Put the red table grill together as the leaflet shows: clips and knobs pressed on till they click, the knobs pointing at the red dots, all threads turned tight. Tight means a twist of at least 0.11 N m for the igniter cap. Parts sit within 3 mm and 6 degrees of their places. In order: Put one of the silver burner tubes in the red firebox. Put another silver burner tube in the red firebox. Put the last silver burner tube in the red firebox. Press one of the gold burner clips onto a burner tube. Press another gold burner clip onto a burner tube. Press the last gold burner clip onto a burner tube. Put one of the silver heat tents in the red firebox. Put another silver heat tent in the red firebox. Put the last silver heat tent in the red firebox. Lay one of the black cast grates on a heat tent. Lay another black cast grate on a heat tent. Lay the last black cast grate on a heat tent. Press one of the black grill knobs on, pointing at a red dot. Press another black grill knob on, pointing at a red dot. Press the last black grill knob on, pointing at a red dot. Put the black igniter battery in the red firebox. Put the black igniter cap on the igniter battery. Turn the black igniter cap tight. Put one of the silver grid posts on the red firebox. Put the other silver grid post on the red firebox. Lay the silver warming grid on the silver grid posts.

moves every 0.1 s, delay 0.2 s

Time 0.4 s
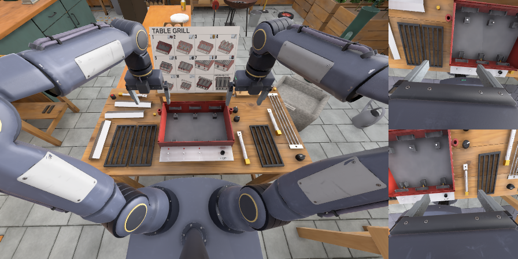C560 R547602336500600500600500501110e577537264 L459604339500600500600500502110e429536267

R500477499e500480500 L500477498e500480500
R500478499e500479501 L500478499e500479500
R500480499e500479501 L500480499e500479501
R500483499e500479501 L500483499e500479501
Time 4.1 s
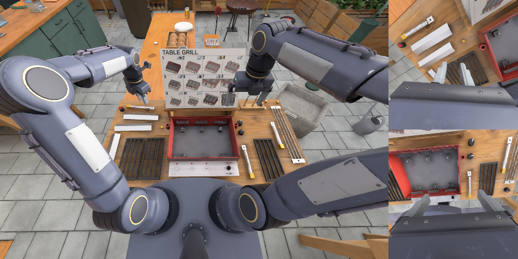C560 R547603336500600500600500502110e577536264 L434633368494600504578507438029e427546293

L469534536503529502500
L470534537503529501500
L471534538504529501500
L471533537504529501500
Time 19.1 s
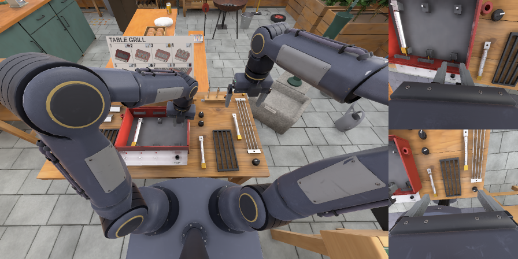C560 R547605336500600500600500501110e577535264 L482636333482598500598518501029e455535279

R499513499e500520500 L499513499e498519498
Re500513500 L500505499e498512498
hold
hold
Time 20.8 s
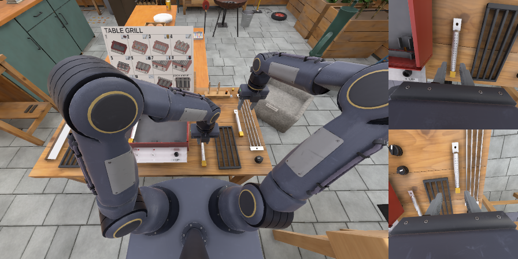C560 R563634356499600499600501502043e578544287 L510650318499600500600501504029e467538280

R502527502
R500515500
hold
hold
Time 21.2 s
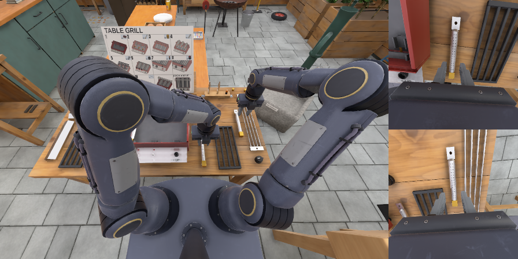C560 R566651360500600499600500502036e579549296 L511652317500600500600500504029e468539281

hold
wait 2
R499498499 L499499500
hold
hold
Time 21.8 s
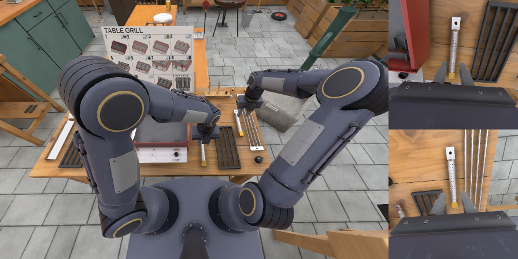C560 R566652360500600500600500502036e579550296 L511652318500600500600500504029e468539281

hold
R499499499 L499509499
L500519499
L500527499
R499499499 L500531499
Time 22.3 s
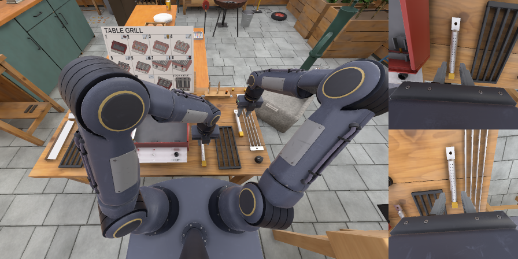C560 R566652360500600500600500502036e579550296 L511653318500600500600500504029e469539281

L500531499500499499500
L500527499
L499520499500500500500
L499514498
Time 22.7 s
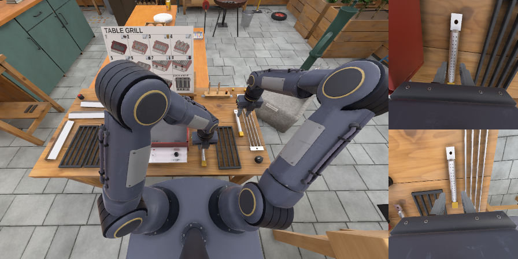C560 R566652360500600500600500502036e579550296 L511666318500600500600500505029e476544287

L499506499
L499502499
hold
hold
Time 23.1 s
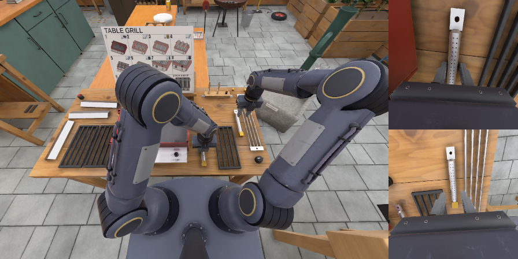C560 R566652360500600500600500502036e578550296 L511673318500600500600500505029e479548290

L499499499500500500471
hold
hold
hold
R499501499 L500497499
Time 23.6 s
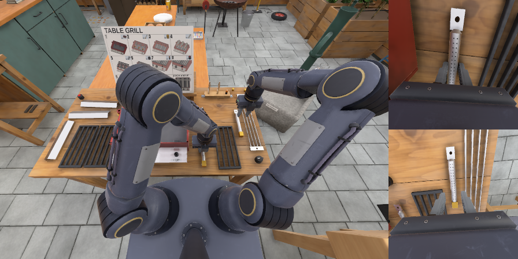C560 R566652360500600500600500502036e579550296 L511673318500600500600500505021e480548291

R499509499 L499487499
R499518498 L499475500
R499526498 L497463501
R500531499500501500500 L494455501
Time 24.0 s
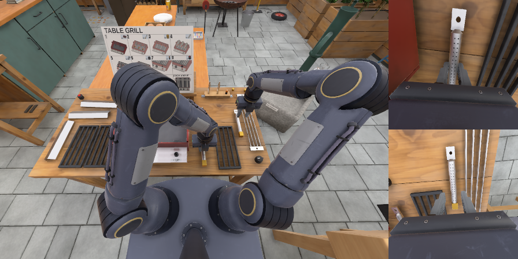C560 R565655360500600500600500502036e578550297 L511669318500600500600500505020e478547289

R500531499 L488449503
R499527499 L481446507
R499520499501500499500 L469451512500501500500
R499513499 L459461515
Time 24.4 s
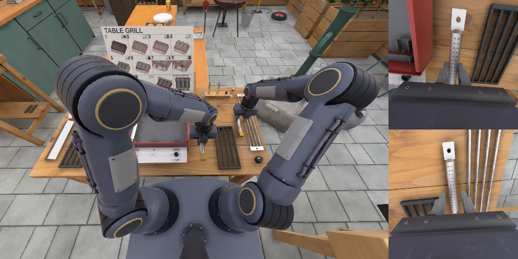C560 R566668360500600499600500501036e578555303 L507649319500600500600500505020e467539281

R499506499 L451474518500501500500
L446486521
L445498522
L444504522500501501500
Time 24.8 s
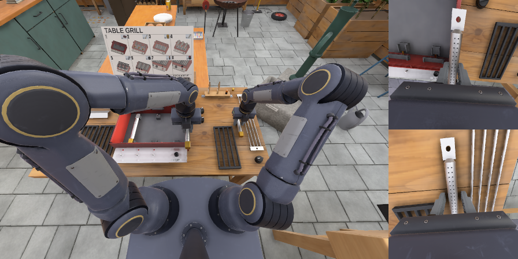C560 R566673360500600500600500501036e578558306 L489635327501600500600499503020e450534275

L443509522
L444511522
L451512519500501500500
L457514517
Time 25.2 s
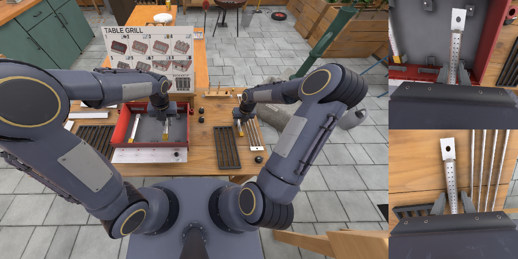C560 R566673360500600500600500501036e578558306 L465637336500600499600500502020e440535276

L468516512
L479516508
L490510503
L497502500
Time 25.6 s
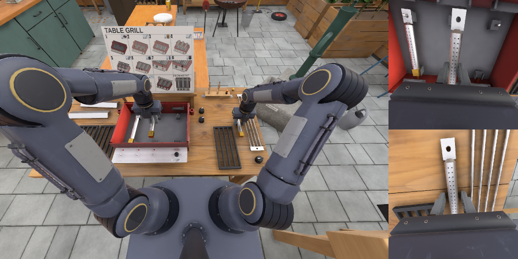C560 R566673360500600500600500501036e578558306 L449644343500600499600500501020e436538281

hold
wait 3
L501499499
R500500500
hold
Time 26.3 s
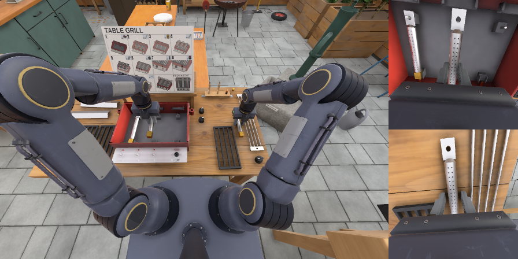C560 R566673360500600500600500501036e578558306 L447646344500600499600500501020e436539283

hold
hold
R500499499 L500507499500500498500
L501515499499500495500
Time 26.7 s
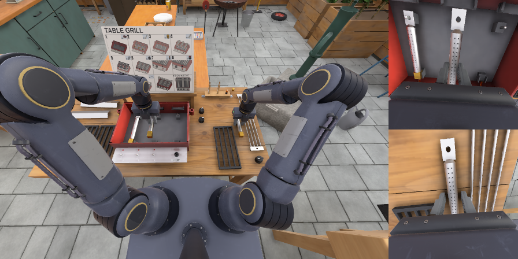C560 R566673360500600500600500501036e578558306 L447646344500600499600500501020e436539283

L501520499498499492500
L501521499498499491500
L500517499499500493500
L500511499499500496500
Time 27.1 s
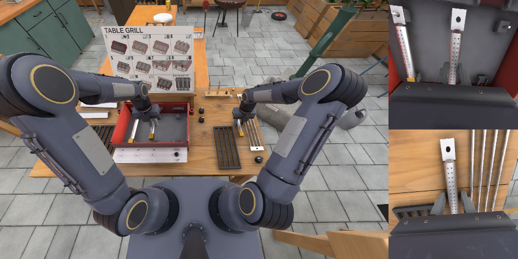C560 R566673360500600500600500501036e578558306 L448653344509600497600491502020e434541287

L500508499
L501506500
L501506500501500500500
L500505500502500500500
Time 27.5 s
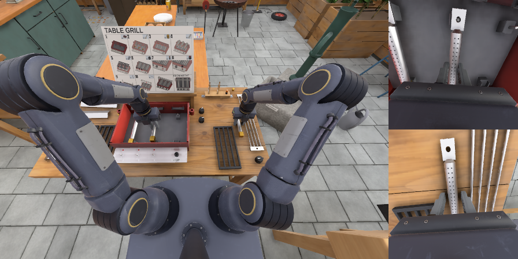C560 R566673360500600500600500501036e578558306 L448658344514599496599486502020e432544292

L499503500502501500500
L498501500501502500500
L498501500501502502500
L499503499501500505500
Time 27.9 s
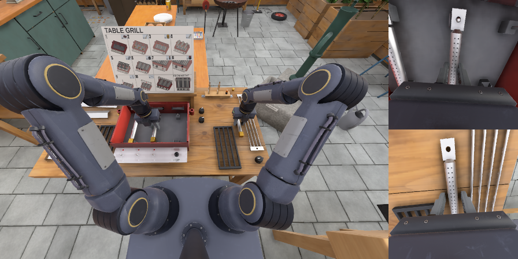C560 R566673360500600500600500501036e578558306 L448661344514599498599486501020e432544293

L500505499501499509500
L500506498501499511500
L500503498501500507500
hold
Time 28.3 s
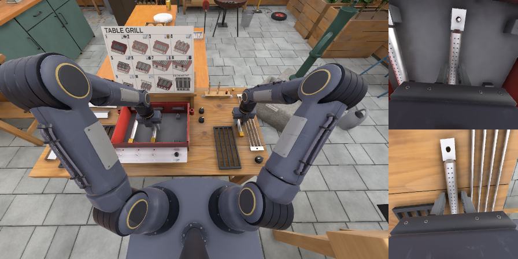C560 R566673360500600500600500501036e578558306 L447663344504600499600496501020e436544294

L500500499
hold
R500499499500500500464 L500500499500500500511
hold
hold
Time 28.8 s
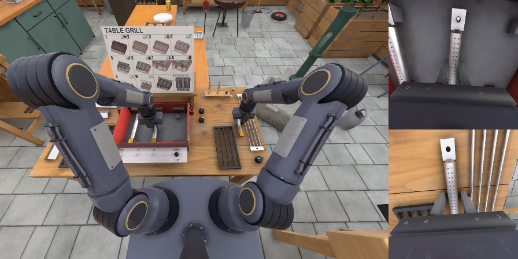C560 R566673360500600500600500501036e578558306 L447663344500600500600500501020e439544294

hold
hold
hold
R499497499 L499498499
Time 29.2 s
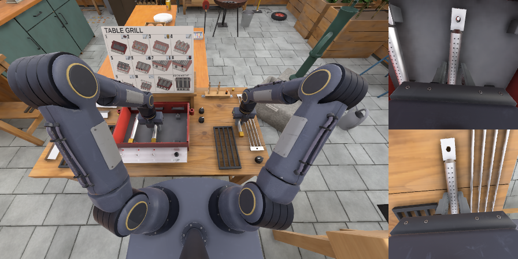C560 R566673360500600500600500501020e578558306 L447663344500600500600500501031e440544294

R497488498 L499487499
R491477497 L497475500
R478470493 L486469506502504500500
R464468490 L472469514503510500500
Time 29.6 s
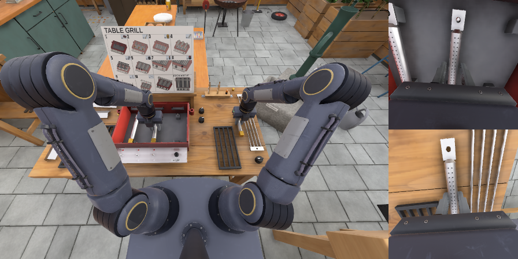C560 R565670359500600500600500501020e578557305 L447660344500600500600500501031e439543293

R454467487 L460474519505519499500
R449467485 L455479522507527499500
R446467485 L453482524508530498500
R444469486e483490493 L453483524508531497500
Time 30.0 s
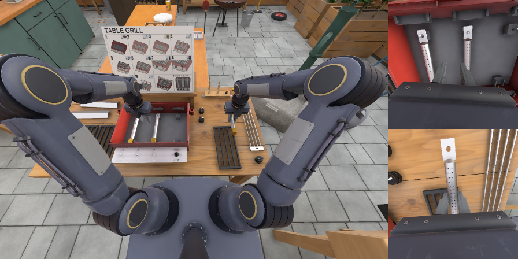C560 R549657355501600500600499501020e573549299 L434648351502600505598499480031e432541286

R444474487 L455486524507530496500
R442477488 L454487524507531496500
R439482489 L454490523507531495500
R439487490 L455494522506530494500
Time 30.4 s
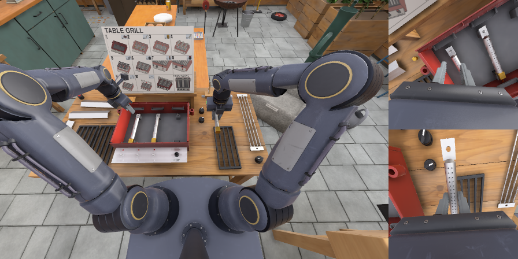C560 R525644350501600500600499501020e565545295 L414641362512598513579499439031e420544285

R438493492 L455502523505530494500
R439498493 L457510521504529494500
R442502494 L465522516503522495500
R451506495 L476530510502513497500
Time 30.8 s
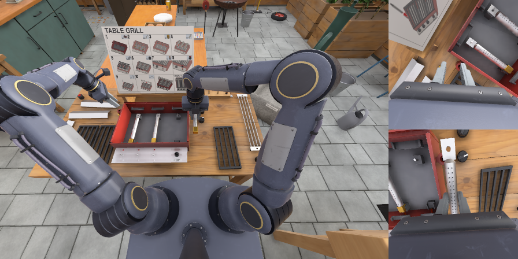C560 R498640346501600500600499501020e551545298 L394640372527596512544499410031e407556293

R465512495 L488529506501507499500
R477515496 L496525503501502500500
R490510498 L500514500
L501504499
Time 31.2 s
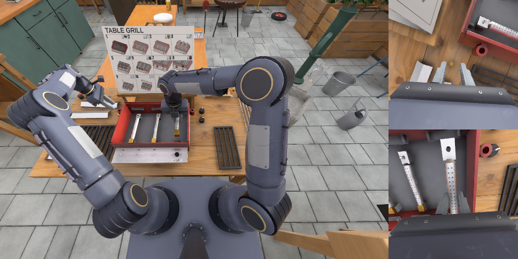C560 R479644344501600500600499501020e537550303 L385653376533594509527499404031e399574303

hold
hold
hold
hold
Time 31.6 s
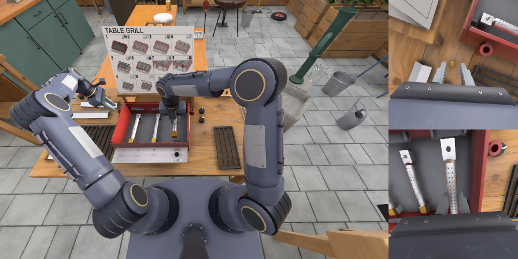C560 R477646344500600500600500501020e534551304 L385655376533594509527500404031e399575303

hold
R502499499 L502498499
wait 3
R501506500499500503500
R501515500499500506500
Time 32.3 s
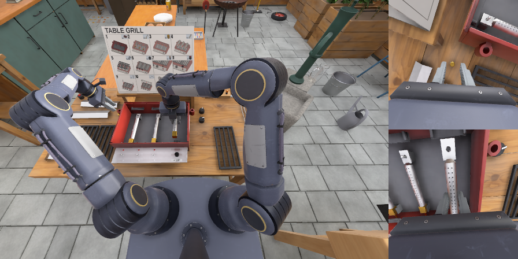C560 R477646344500600500600500501020e534551304 L385655376533594509527500404031e399575303

R501521500498501508500
R500520499498501508500
R500517499498501507500
R500512498499500504500
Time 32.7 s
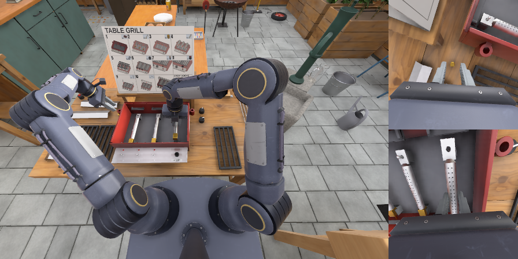C560 R477653345492600498600508500020e536553307 L385655376533594509527500404031e399575303

R501508499
R501506499
R501505500501500501500
R501505500502500501500
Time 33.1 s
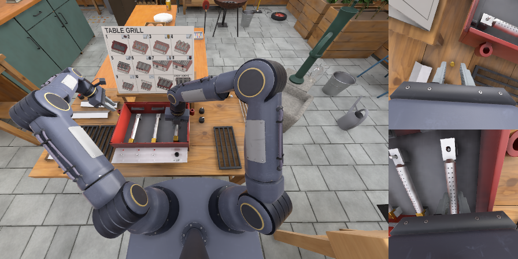C560 R477658344487599496599513500020e538556310 L385655376533594509527500404031e399575303

R502503500502499500500
R502501500501498499500
R502502500500499498500
R502503500501500495500e493504502
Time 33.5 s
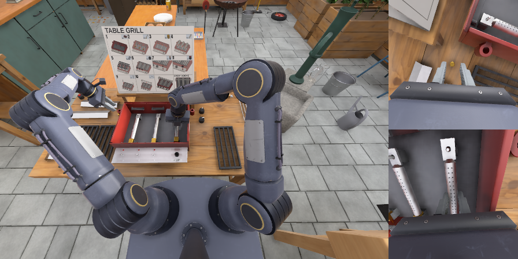C560 R477661345487599498599513501020e537556310 L385655376533594509527500404031e399575304

R501504499502501492500
R501506499502501490500
R501504499501500492500
hold
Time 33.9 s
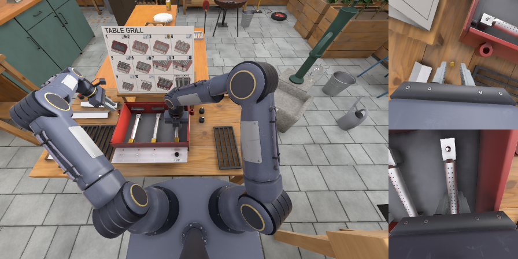C560 R477662345496600500600504501020e534557310 L385655376533594509527500404031e399575303

R501499499500500500500
hold
R501499499500500500511
hold
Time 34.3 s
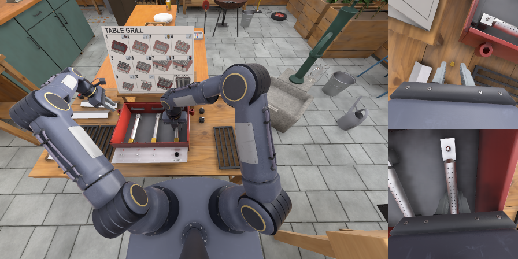C560 R477663345501600500600499501020e530558310 L385655376533594509527500404031e399575303

hold
hold
R501497499
R501486499
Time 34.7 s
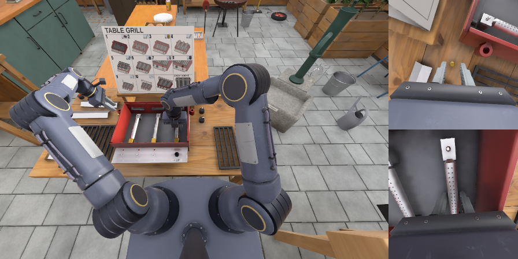C560 R477663345501600500600499501031e530558310 L385655376533594509527500404031e399575303

R502472499
R505458502
R510451506499497500500
R522454514498489500500
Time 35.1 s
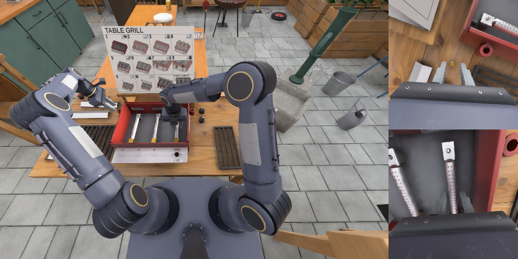C560 R478655345501600500600499501031e532555308 L385655376533594509527500404031e399575303

R534461521496480500500
R541475525494473499500 L501499500
R544487528494469498500
R545497529494467497500
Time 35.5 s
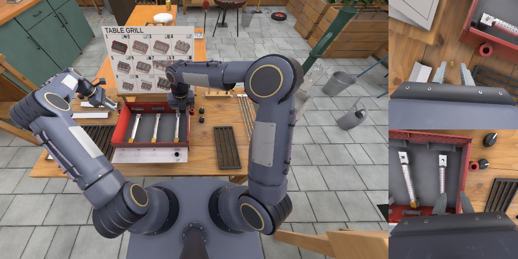C560 R488636352501600496598500522031e542550305 L385655376533594509527500404031e399575304

R545503529494467496500
R545508529495468495500
R545510529496468495500
R545510529497467495500
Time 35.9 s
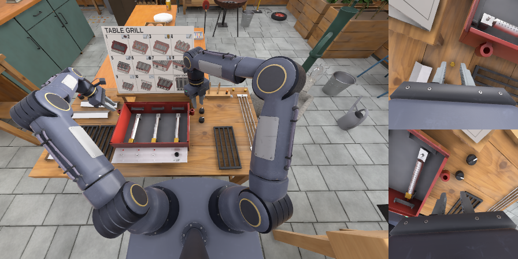C560 R508636365509599489575500566031e550556311 L385655376533594509527500404031e399575304

R546511530497467494500
R547511531498467493500
R545511531499467493500
R545511531500467494500
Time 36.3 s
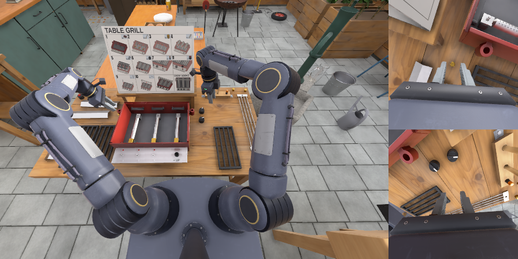C560 R527641378522597491535500594031e554564318 L385655376533594509527500404031e398575303

R546511532500466493500
R544511532501467493500
R543511533503467494500e520511504
R542510533504467494500e524510502
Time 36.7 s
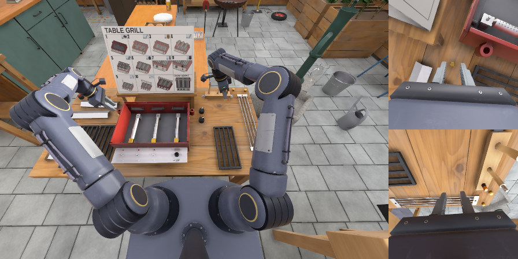C560 R547646392533594504486501599031e559569321 L385655376533594509527500404031e398575303

R542510533504467494500
R542510534505467495500
R541510534505467495500
R539509532505472496500
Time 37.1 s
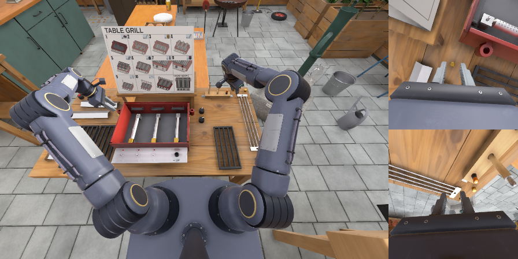C560 R565651407534591525441501581031e568573322 L385655376533594509527500404031e398575303

R537509530505477498500
R530508524504486499500
R524506518502493500500
R512502509501497500500
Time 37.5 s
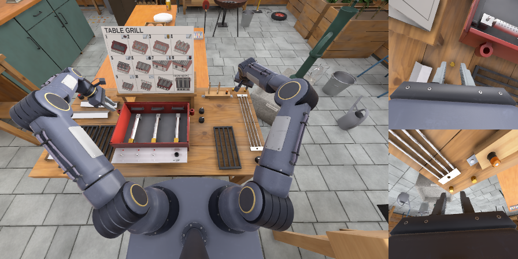C560 R582655421526587541415501553031e579580322 L385655376533594509527500404031e398575303

R504500502
hold
R500499499
hold
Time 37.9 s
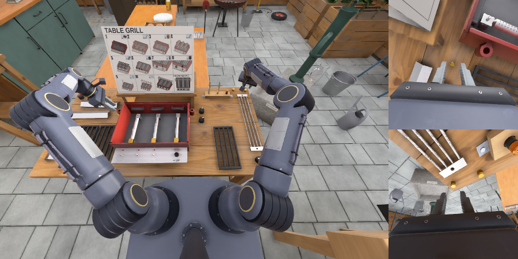C560 R586657424525587543413500549031e581586323 L385655376533594509527500404031e398575303

hold
hold
R499498499
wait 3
R505508507
R510517515
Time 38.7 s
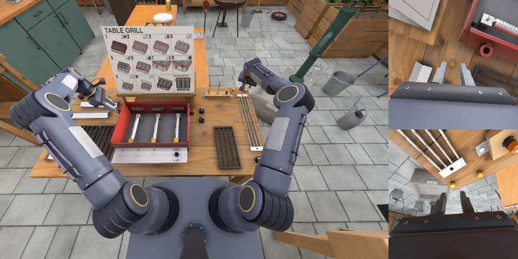C560 R586656424525587543413500549031e581585323 L385655376533594509527500404031e398575303

R510527516
R509529512
R506525506
R502517501
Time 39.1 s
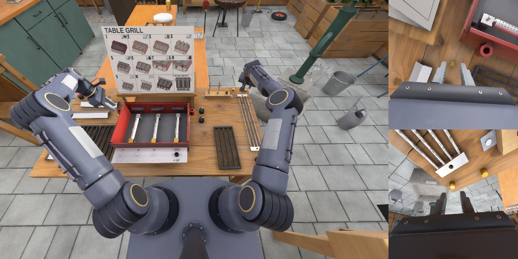C560 R589663430524587543413500549031e578595327 L385655376533594509527500404031e398575303

R500509499
hold
hold
hold
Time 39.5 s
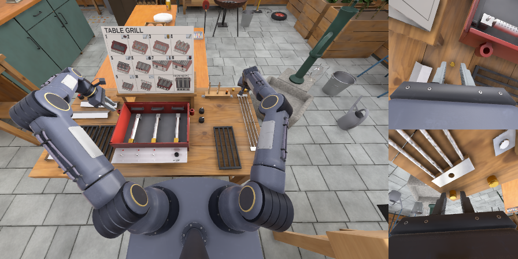C560 R590672432525587543413500549031e577603329 L385655376533594509527500404031e398575303

R500499499500500500469
hold
R500499498
hold
hold
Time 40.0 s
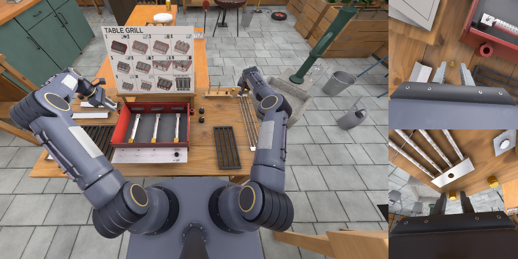C560 R590672432525587543413500549027e576603330 L385655376533594509527500404031e398575303

hold
R500493499
R499481498
R494469495
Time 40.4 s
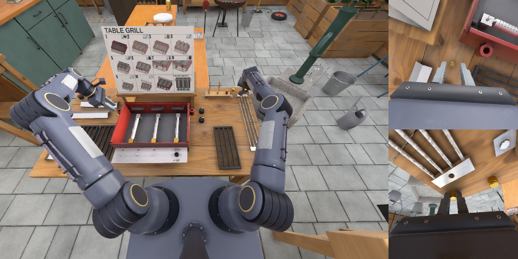C560 R590672431525587543413500549015e577603329 L385655376533594509527500404031e398575303

R487462491
R476460485
R464461479e500461486
R457468474e496463486
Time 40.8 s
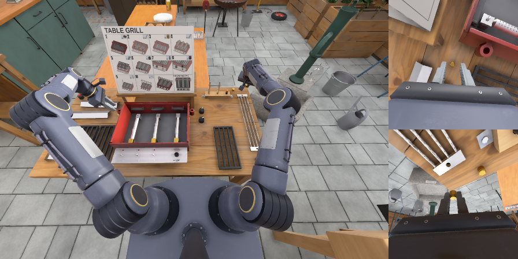C560 R586658429525587544413500549015e577594327 L385655376533594509527500404031e398575303

R453474472
R449479470
R448484469
R448488469
